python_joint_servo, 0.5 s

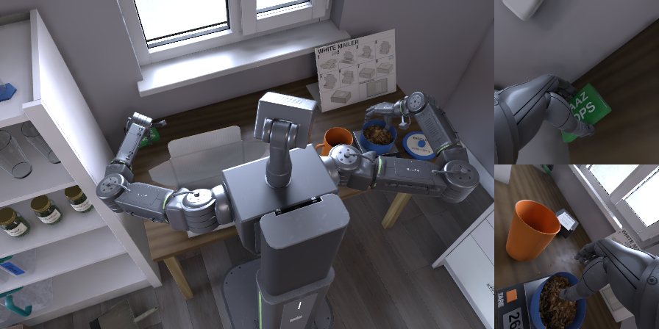R joints 93 125 -92 115 119 -61 -50, 290 -489 168, 8 5 -100, 84 53 9, 61, tips 12 2 105, 18 75 105, 3 76 105, -11 76 102, -23 75 92. L joints 64 52 -70 83 50 -59 44, 633 320 63, 0 0 -100, -99 -14 0, 54, tips 13 -2 105, 17 -68 105, 3 -68 105, -10 -68 102, -23 -65 91. Torso joints 640. Base. Camera -446 228 1261, 55 -16 -82, -33 -94 -3
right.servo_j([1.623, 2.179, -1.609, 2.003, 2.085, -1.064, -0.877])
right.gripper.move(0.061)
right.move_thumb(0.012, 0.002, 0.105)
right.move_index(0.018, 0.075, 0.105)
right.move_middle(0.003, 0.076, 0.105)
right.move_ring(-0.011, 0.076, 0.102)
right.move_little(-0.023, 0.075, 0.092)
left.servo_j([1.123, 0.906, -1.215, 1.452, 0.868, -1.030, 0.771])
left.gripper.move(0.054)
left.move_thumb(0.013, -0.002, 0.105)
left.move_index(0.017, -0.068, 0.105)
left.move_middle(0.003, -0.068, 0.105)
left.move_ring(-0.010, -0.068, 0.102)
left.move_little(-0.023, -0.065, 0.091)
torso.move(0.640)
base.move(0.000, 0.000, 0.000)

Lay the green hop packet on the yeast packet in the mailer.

right.move_thumb(0.013, 0.002, 0.105)
right.move_index(0.018, 0.076, 0.105)
right.move_ring(-0.011, 0.077, 0.102)
right.move_little(-0.023, 0.077, 0.091)
left.servo_j([1.153, 0.912, -1.198, 1.467, 0.892, -1.073, 0.753])
left.gripper.move(0.039)
left.move_thumb(0.013, -0.012, 0.105)
left.move_index(0.017, -0.060, 0.105)
left.move_middle(0.003, -0.067, 0.104)
left.move_ring(-0.010, -0.067, 0.102)
left.move_little(-0.023, -0.064, 0.091)
